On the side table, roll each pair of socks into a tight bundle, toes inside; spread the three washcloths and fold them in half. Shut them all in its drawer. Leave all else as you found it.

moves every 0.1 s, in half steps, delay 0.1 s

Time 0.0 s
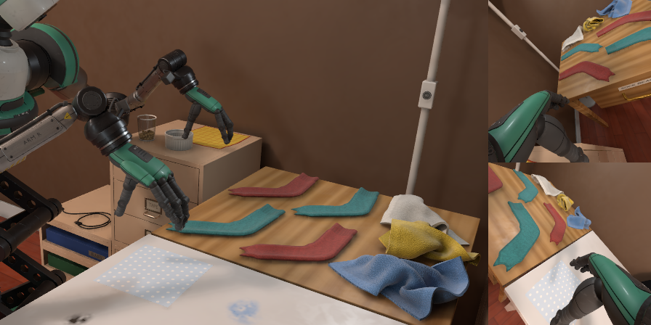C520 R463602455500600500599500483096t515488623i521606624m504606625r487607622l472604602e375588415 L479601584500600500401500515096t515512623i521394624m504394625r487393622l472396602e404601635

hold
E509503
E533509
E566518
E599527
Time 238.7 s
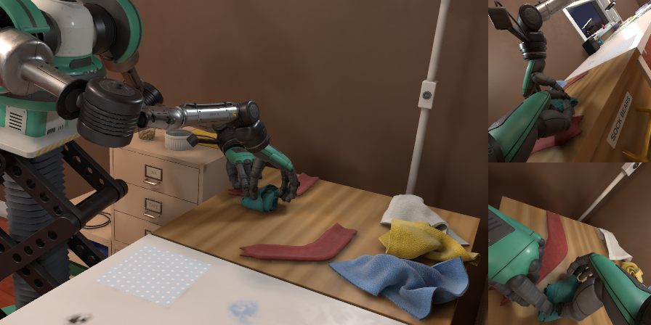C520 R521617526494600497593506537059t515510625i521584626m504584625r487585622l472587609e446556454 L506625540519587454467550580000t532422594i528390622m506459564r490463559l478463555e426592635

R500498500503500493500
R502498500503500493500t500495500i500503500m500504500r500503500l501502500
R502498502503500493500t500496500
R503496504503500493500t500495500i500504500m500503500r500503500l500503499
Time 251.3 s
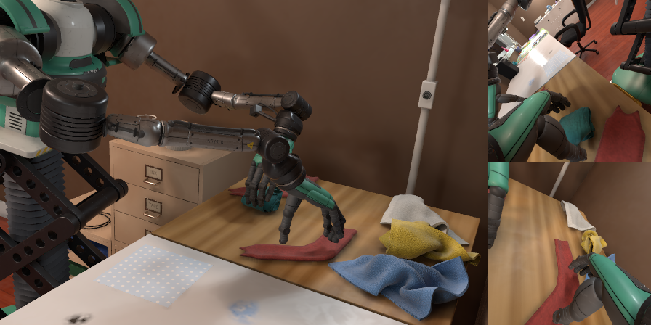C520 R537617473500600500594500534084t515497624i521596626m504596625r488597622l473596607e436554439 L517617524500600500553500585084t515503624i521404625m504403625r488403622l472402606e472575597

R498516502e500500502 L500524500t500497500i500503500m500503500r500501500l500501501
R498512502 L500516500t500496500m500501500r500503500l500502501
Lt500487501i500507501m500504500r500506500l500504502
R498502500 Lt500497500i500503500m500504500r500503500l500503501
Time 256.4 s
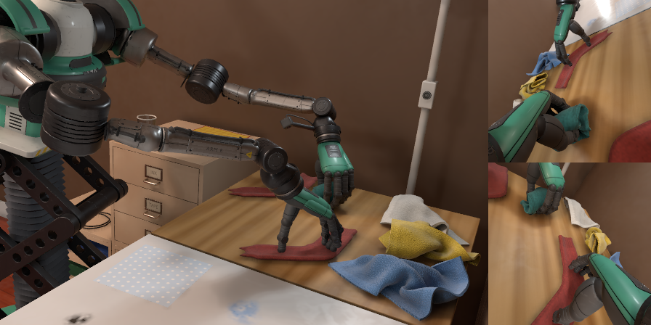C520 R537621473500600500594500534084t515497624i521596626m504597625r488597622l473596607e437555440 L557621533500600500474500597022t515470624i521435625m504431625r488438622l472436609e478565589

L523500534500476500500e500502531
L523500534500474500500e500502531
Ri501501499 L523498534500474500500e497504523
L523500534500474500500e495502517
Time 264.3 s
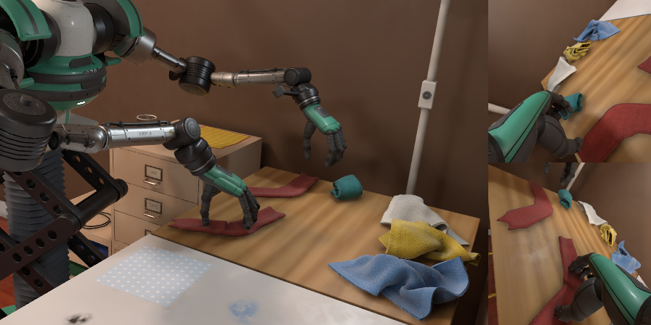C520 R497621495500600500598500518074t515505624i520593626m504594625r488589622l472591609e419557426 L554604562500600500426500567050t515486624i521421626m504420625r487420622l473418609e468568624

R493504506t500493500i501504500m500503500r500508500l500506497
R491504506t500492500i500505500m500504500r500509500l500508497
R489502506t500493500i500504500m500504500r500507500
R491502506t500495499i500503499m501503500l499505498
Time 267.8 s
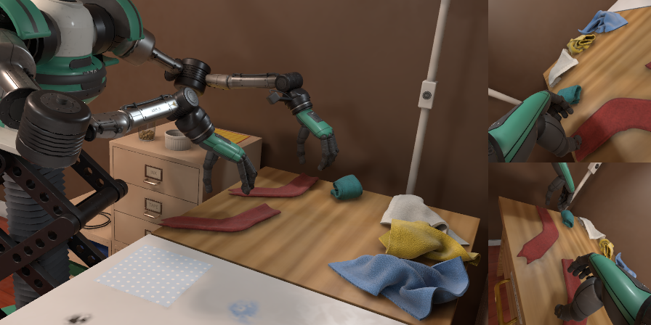C520 R498610516504600500599496515065t515506625i521586625m504587625r488587621l473585610e434559438 L551609566500600500419500559041t515481624i521425626m504425625r488424622l472422609e464570629

R528502553502500498500i500495500m500495500r500495500l499501499e537504548 L495506505500496500500i500499500r500501500
R528502553t500504500i500495500m500495500r500495500l499497498e537502548 L495506505500496500500t500502500i500499500m500501500r500501500l500501500
R526502556t500504500i500496500m500496500r500496500l499498498e533504550 L495506505500496500500l500501500
R526504554500502498500t500504500i500495500m500495500r500495500l499504499e529506553 L495506505500496500500t500498500i500502500r500501500l500501500
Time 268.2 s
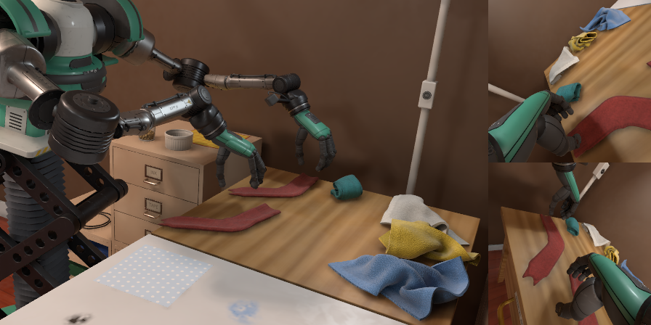C520 R504611528504600501599496515054t515511625i521580625m504580625r488581621l473581611e441560448 L550610567500600500417500556039t515480624i521426625m504426625r488425622l472423609e463570630

R528502553t500504500i500496500m500496500r500495500l500511499 L497502505500496500500t500493500i500504500m500501500l500501500
R526502554t500504500i500495500m500495500r500495500 L495504505500496500500t500498500i500501500r500501500l500501500
R528502553t500504500i500496500m500496500r500496500 L495506505500496500500t501492499i500504500m500503500r500501500
R521502543t500504500 L496504503t500503500i500499500m500501500
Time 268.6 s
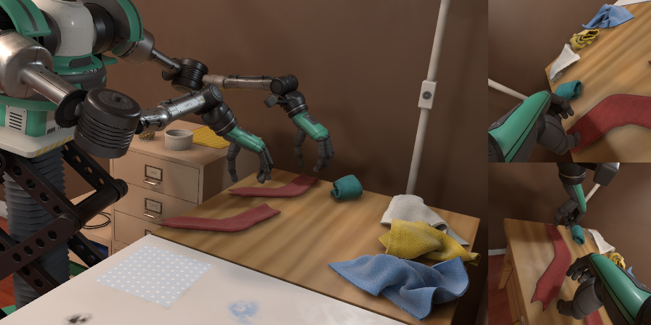C520 R510611540505600500599495514044t515516625i521575625m504575625r488575621l473590609e447561461 L549611568500600500416500554033t515476624i521429625m504427625r488426622l472424609e461570631

R508500521t500505500 L498502500
R501498504i500498500m500499500
Rt500501500i500499500l500498501
Rt500501500l499487501
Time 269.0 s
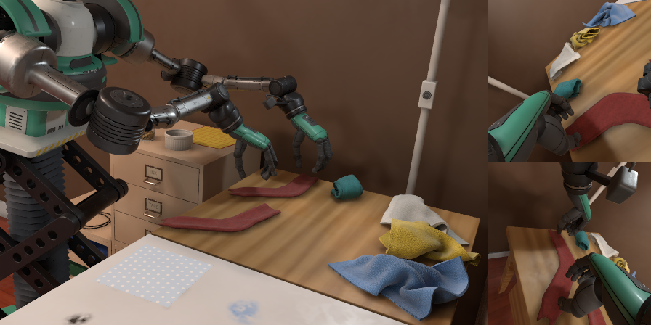C520 R512612544505600500599495514037t515521625i521572625m504573625r488573621l473591609e448561463 L549612569500600500415500553035t515478624i521428625m504428625r488427622l472425609e461570632

R500506500 L500504498
R502516502 L496514493
R504524501l500498499 L494522489
R504526501l501497499 L491524488
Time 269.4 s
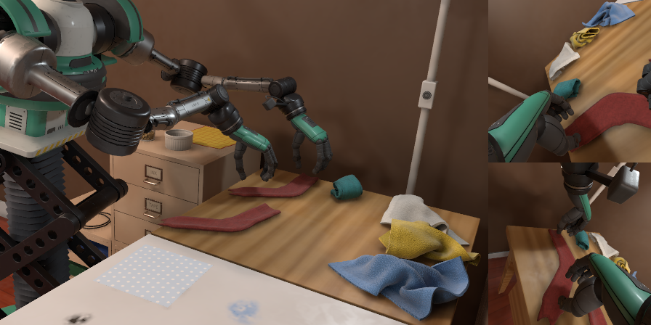C520 R512613544505600501599495514036t516521625i521572625m504572625r488573621l472578610e447562464 L548613568500600500415500553036t515478624i521428625m504428625r488427622l472425609e461571631

R505524503e501504506 L493524487
R505524503500500498500 L493524487
R502522502 L494520493
R500516500 L497512496
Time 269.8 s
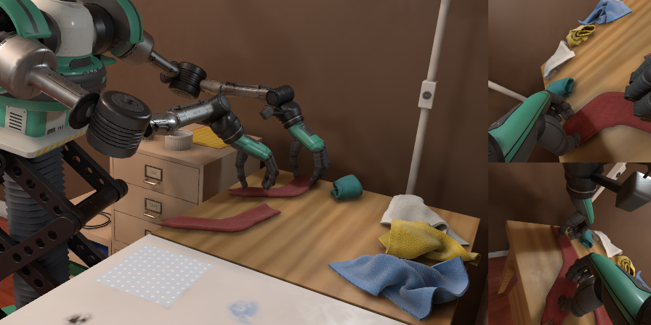C520 R514619545506600500599494514036t516521625i521572625m504572625r488573621l473575609e447564465 L547619565500600500415500553036t515478624i521428625m504428625r488427622l472425609e460574630

R500510500 L500508498
R500508500 L500506500
R500510500 L500504500
L500502500
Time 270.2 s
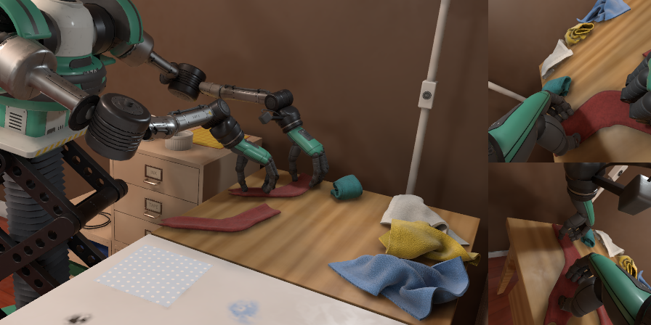C520 R514621545506600501599494514035t515522625i521572625m504572625r488573621l473575609e447565466 L547621565500600500415500553036t515478624i521428625m504428625r488427622l472425609e460574629

R500508498
hold
Rt500499500
Rt500503500i500498500m500499500r500495500l500495500 Lt500499500i500501500r500504500l500505500
R502508498t501510498i500495499m500497499r500493500l500494500 Lt501492499i500504500m500502500r500506500l500506500
R504508497t502516497i500492499m500496499 Lt501485497i500507498m500504499
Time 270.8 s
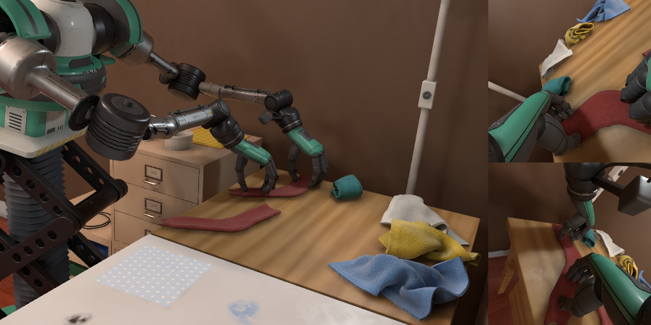C520 R514621545505600501599495514035t515522624i521571625m504572625r488572621l473574609e447565466 L547621565500600500415500553036t515478624i521428625m504428625r488428622l472426609e460574629

R504508499t502517496i500492498m500495499l500497500 Lt501484496i500508498m500505499r500503500l500503500
R504506499i500494499m500496499r500498500l500497500 Lt501488497i500507498m500505499r500503500l500503500
R504502499502500498500t500507498i500495499m500496499r500497500l500496500 Li500505500r500503500l500504500
Rm500496500r500496500 Lt500496500i500504500m500503500r500503500
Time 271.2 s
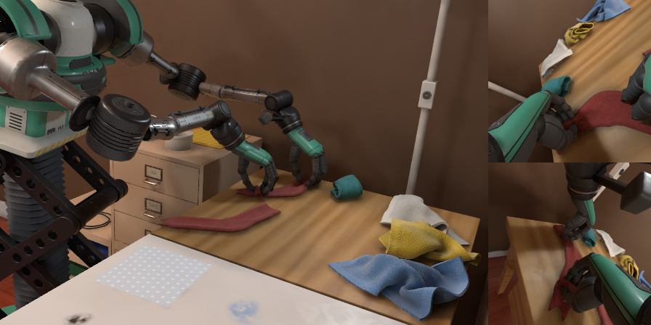C520 R515622545506600501599494514009t517540620i521562624m504566624r488566621l473567609e447565466 L547621565500600500415500553011t517461620i521437623m504434624r488434622l472432609e460574629

R502500500t500503500i500497500l500497500 Lt500497500i500503500m500503500r500503500l501503500
Rt500503500i500497500m500497500r500497500l500497500 L500500500t500497500i500503500m500503500r500504500l501503500
R502500502500500498500t500503500i500496500m500497500r500497500l500497500 Lt500496499i500504499m500504499r500504500l500504500
R504502501t500504499i500496499m500497500r500497500l500497500 Lm500503500r500503500
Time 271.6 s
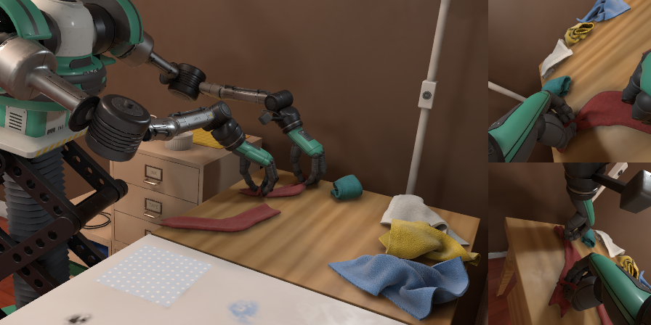C520 R515622545507600501599493514003t516543620i521559624m504562624r488562621l473563609e447565466 L547621565500600500415500553004t517458620i521441624m504437624r488438622l473436609e460574629

Rt500504499i500496499m500497500r500497500l500497500 Lt500496499i500504499m500503500r500503500l500503500
R502500500t500505499i500496499m500497500r500497500
R502500500l500498500 Lt500496499m500502500r500502500l500502500
Rt500506498i500495498m500497499r500498500l500498500 Lt500496499i499504499m500502500r500502500l500502500
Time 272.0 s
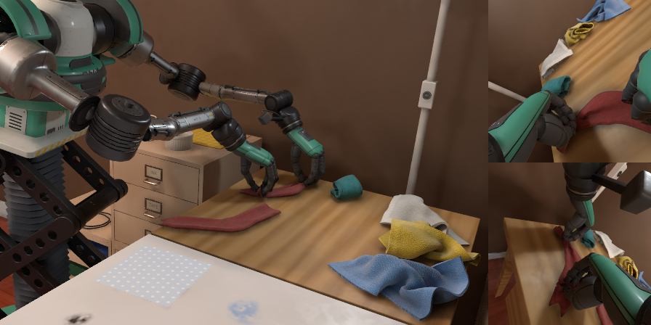C520 R516622545507600501599493514001t516543621i521558624m504560624r488558621l472560609e447565466 L547621565500600500415500553000t517457620i521442623m504440624r488442622l472439609e460574629

R502500502i500494499r500498500 Li499505499m500503500
Lt500495498r500502500l500502500
R502500502t500506498i500494498m500498500l500499500 Li500506499m500503499
Rt501507498i500494498m500498500r500499500l500498500 Lt500494498r500502500l500502500
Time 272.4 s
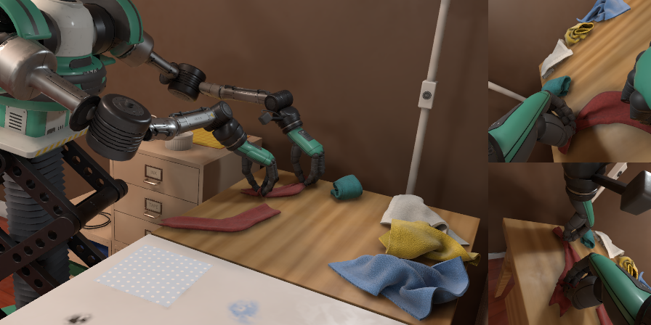C520 R516622545507600501599493514000t516543621i521557625m504558623r488556621l472558609e447565466 L547621565500600500415500553000t516456621i520443624m504442624r488444622l472442609e460574629

R502502500t501508497m500498500
R502500500i499493498r500499500 Li500505498m500502499
Rm500498500r500499500 L500500500t501495499m500502500r500501500l500501500
R502502500t500508497l500499500 Li500505499
Rt501509497i500492497m500497499r500499500 Lm500503500r500501500
Rr500499500 Lt501495498i499506498m500503499r500502500l500501500
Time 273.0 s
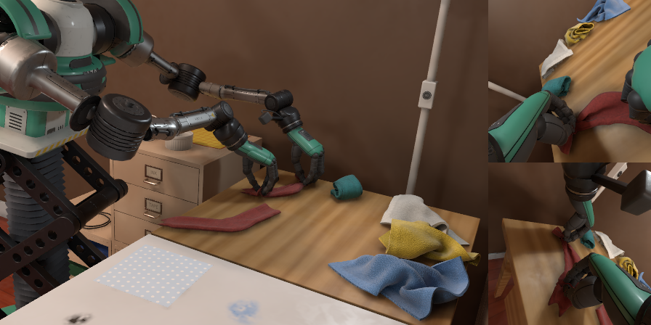C520 R517622545507600501599493514000t516543622i521557625m504556624r488554621l472556609e447565467 L547621565500600500415500553000t516454621i521445624m504444624r488446622l472444609e460574629

Lt501493498m500503499l500502500
Rr500499500 Lm500503499
Rl500499500 Li500506498r500501500
Li500507498m500503499r500501500l501501500
Lt502493497
Lr500501500l500501500
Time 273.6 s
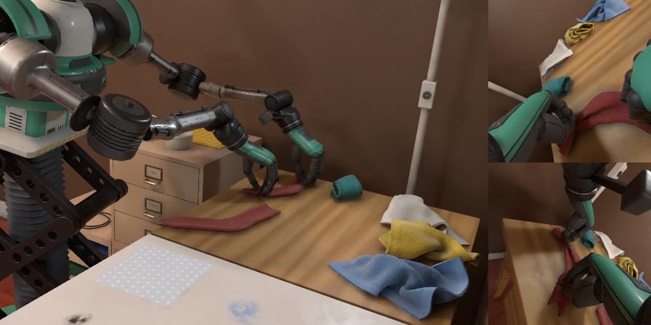C520 R517622545507600501599493514000t516543622i521557625m504556624r488553621l472554609e447565467 L547621565500600500415500553000t515453621i521445625m504447624r488449622l473447609e460574629

R500496500 L500496500i499508497l500501500
R500486500 L500488500
R500476500 L500480500
R500470500 L500474500
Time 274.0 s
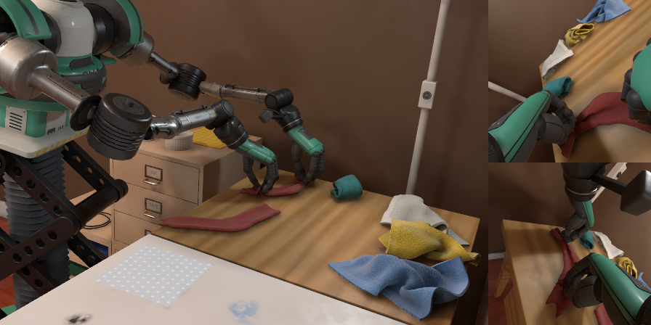C520 R517620545507600501599493514000t516544622i521558625m504555624r488553621l472554609e447565466 L547620565500600500415500553000t514453621i521446625m504447623r488449622l472447609e460574630

R497468496 L497472496
R492468489e503482483 L494468489
R488466482 L490466482
R489464478 L488464480t501508504i500500501m500499502r500502500l500502500
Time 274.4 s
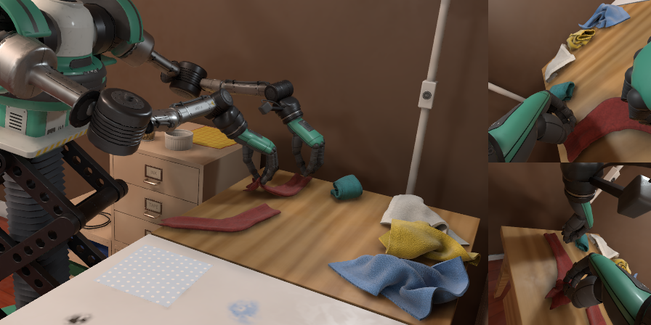C520 R515612543507600501599492514000t516544622i521558625m504555624r488553621l472554609e448561463 L546613563500600500415500553000t514453621i521446625m504447624r488449622l472448609e461572630

R484472473500502500500 L484470473t501505504i500503501m500502502l500503500
R476486462500504500500 L479484457500504500500t501503503i500504500r500499500l500499500
R470496453500506500500 L472496447500506500500t501496499i500505498m500502499
R469500449500506502500 L469500441500506500500t502489496i500508497m500504498
